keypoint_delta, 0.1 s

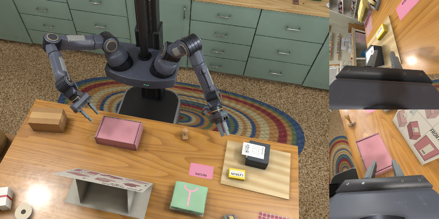R -395 1432 970, 59 70 -40, -53 -3 -85, 44. L 308 1518 905, 32 50 -81, -42 84 35, 36. Base. Camera 1627, -1 82 58, 100 1 0

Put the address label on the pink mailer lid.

R500500500 L548513518513470480503461492 B500500500
